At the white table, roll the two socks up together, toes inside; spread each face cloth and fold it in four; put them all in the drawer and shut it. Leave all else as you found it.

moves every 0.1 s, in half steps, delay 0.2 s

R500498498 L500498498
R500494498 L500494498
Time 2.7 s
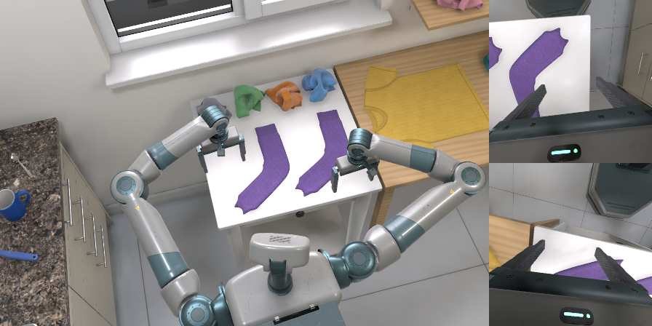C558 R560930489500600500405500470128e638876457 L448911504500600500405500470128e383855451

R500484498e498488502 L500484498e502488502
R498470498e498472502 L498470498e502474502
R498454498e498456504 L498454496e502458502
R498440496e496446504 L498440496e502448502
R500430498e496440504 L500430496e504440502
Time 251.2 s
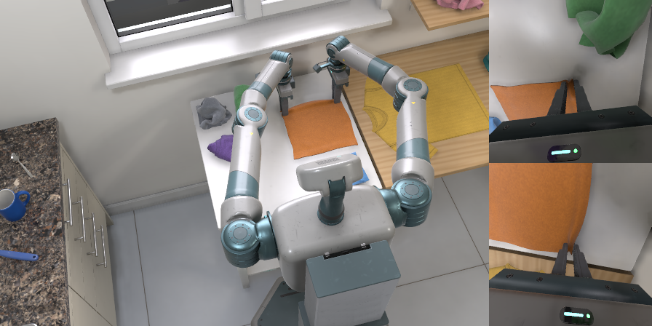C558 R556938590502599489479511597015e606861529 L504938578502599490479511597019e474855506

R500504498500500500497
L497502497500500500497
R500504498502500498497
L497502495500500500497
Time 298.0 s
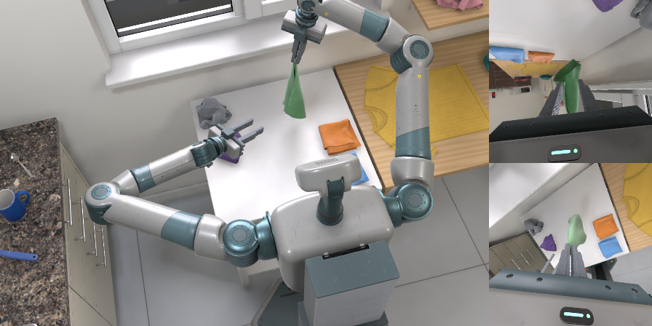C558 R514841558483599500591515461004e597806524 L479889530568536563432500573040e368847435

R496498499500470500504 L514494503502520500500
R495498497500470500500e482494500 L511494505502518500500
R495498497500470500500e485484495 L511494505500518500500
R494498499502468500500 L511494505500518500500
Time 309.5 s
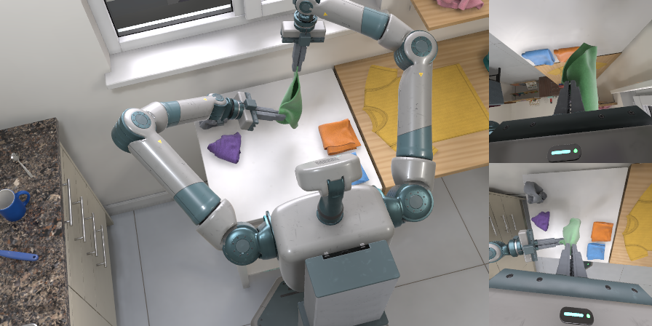C558 R514840547486598490599515505003e598798521 L501883532582554519478499598003e398802467

R519498453494538501500 L462470459495500523500e518432459
R519502451491538504500 L467472458495500523500e519436459
R519506451490538506500 L470470458495500521500e521440460
R519512451488538506500 L473472457495502521500e519446459
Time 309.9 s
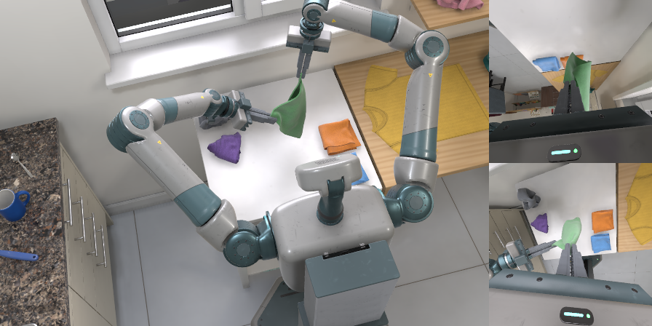C558 R517840540484598491597515483003e605796518 L494878526574565517478500598003e400788458

R518514449488536506500 L475470455495502521500e515452460
R516518448488536506500 L476470453495502521500e513458460
R515520450488536506500 L478472452495500521500e511460461
R516524448488538506500 L480474452495500521500e513464462
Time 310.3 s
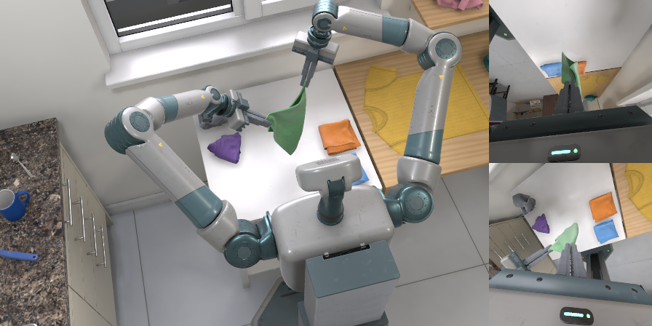C558 R520842532479597490591516462003e613796516 L489873519566574515478499598003e403779451

R517524451488538506500 L482476451493500521500e514466464
R517526451488538506500 L484480453493500521500e517468469
R517526451488536506500 L486484454495500521500e519468471
R517526451488536506500 L488488454496500520500e520470476
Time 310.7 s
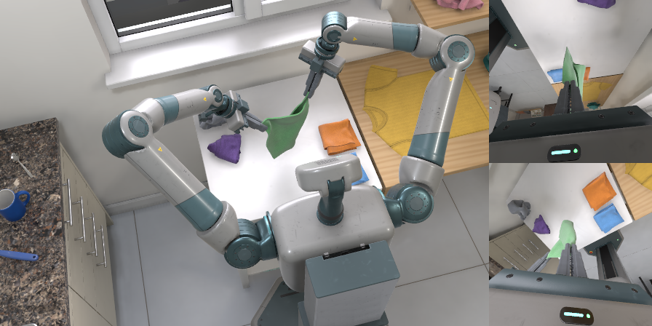C558 R523846524473596489580516443003e621797514 L486869512557581513478500598003e404772443

R515526452488536506500 L488492454496500520500e521472478
R515526452486536507504 L490496455496500518500e519476480
R515526452486534507500 L490498455496500518500e517480481
R515528452484534509500 L492500455496502516500e512486484
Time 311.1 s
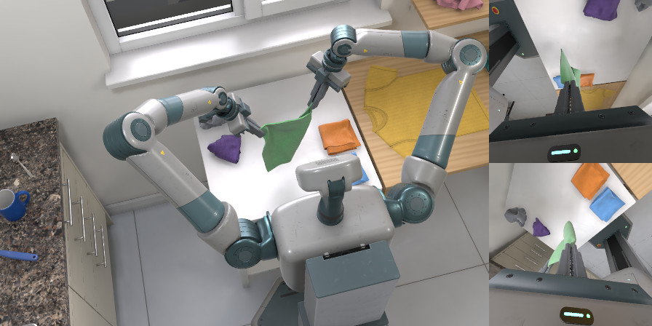C558 R525851517468594490566514426003e629798511 L483868505547587511478500598003e407767438

R515528452484534509500e546510480 L492500455496502516500e505490487
R515530452484534509500 L494502456496500516500e502494490
R515532452484534509500 L494502456496500516500e500496490
R514534454484534509500 L496502454495500515500e497498493
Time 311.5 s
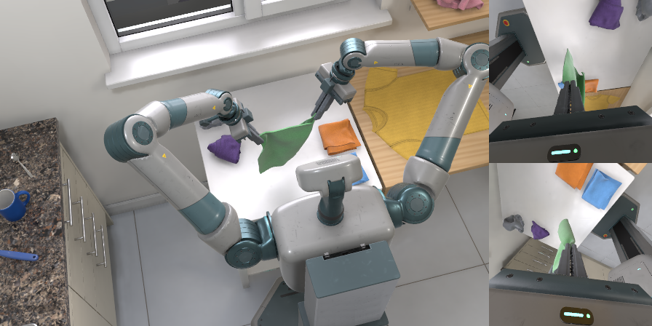C558 R527855509461592488550510414003e636800508 L482868498539592509479500598003e409764434

R513534454484534509500 L498502456495500513500e499498494
R511530459486530507500 L499502461495500511500e500498498
R510526465488524506500 L499502467498500510500e500498498
R508518475491518504500 L499502475498500508500e498502502
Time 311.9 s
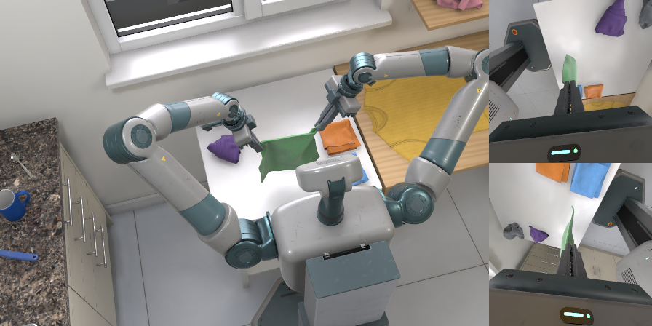C558 R530861502455588489532504405003e644802504 L481868491532595507478500598003e409763432

R506512483493512503500 L500500484499500506500e495506505
L500500492
R501502494
L499500496
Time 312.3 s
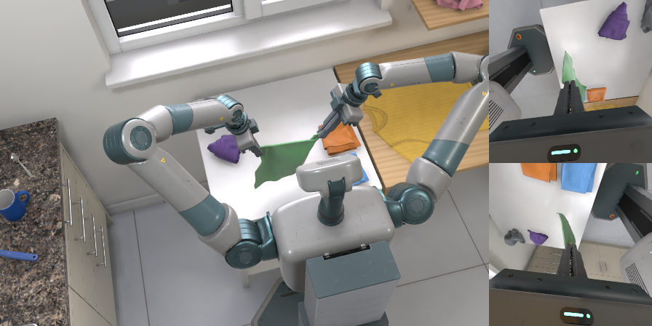C558 R531864498451587489522500402003e648804502 L481869487527596506478500598003e409762431

L499498496
hold
hold
hold
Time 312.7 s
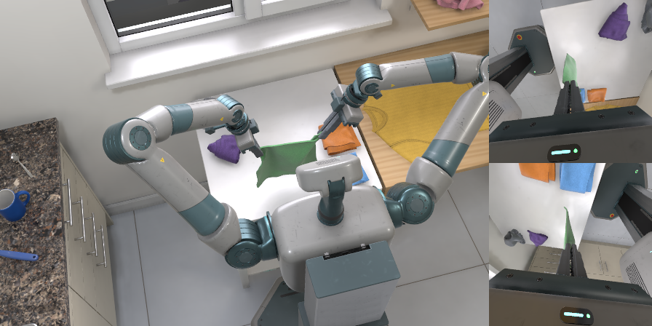C558 R531865498451587489522500402003e648804502 L481869487527596506478500598003e409763431

hold
R497498497 L497498497
hold
hold
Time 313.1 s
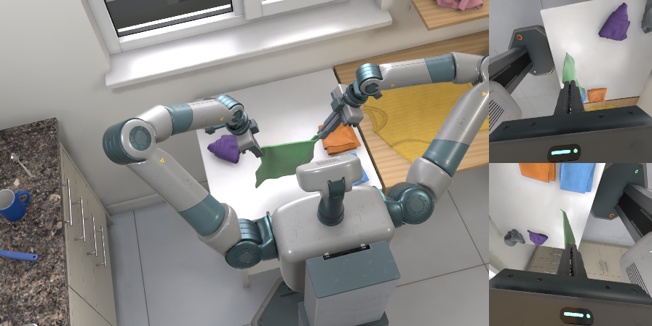C558 R531865498451587489522500402003e648804502 L481869487527596506478500598003e409763431

L498500498
hold
R500500498
hold
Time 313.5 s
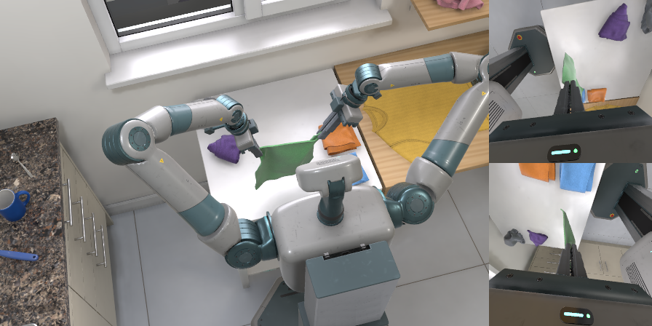C558 R530865498451587489522500402003e648804502 L481869487527596506478500598003e408763431

hold
R500498498
hold
hold
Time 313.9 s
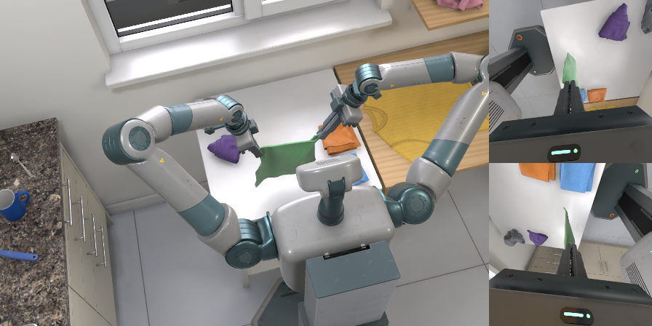C558 R530865498451587489522500402003e648804502 L481869487527596506478500598003e408763431

hold
hold
hold
hold
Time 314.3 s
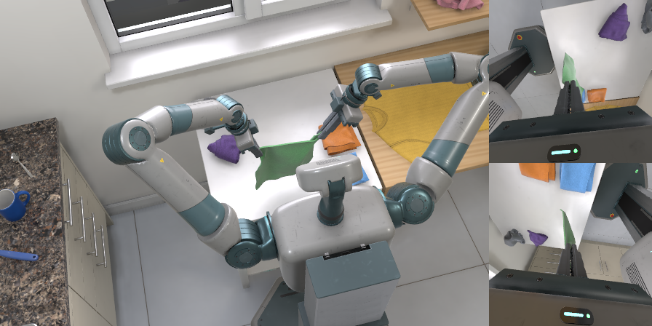C558 R530865498451587489522500402003e648804502 L481869487527596506478500598003e408763431

hold
hold
hold
hold
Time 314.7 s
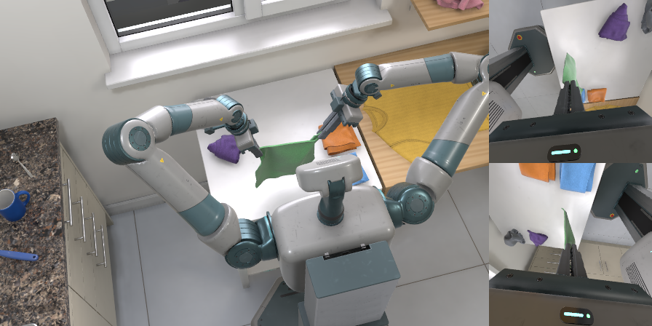C558 R530865498451587489522500402003e648804502 L481869487527596506478500598003e408763431

hold
hold
hold
hold
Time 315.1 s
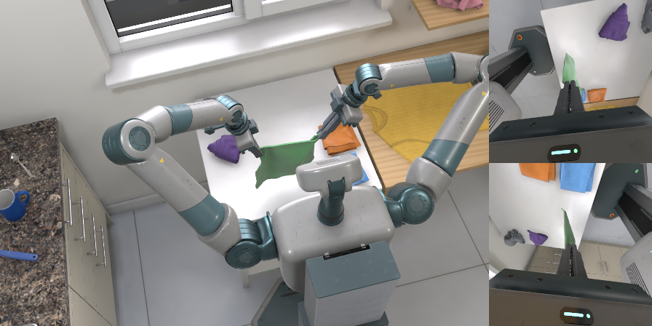C558 R530865498451587489522500402003e648804502 L481869487527596506478500598003e408763431

hold
hold
hold
hold
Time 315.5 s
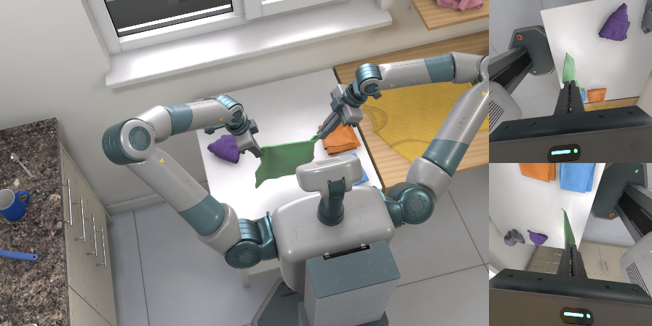C558 R530865498451587489522500402003e648804502 L481869487527596506478500598003e408763431

hold
R501500494 L501500494e493506505
R503504488500498500500 L503504488e488510506
R507510479500494500500 L507510477e482516508
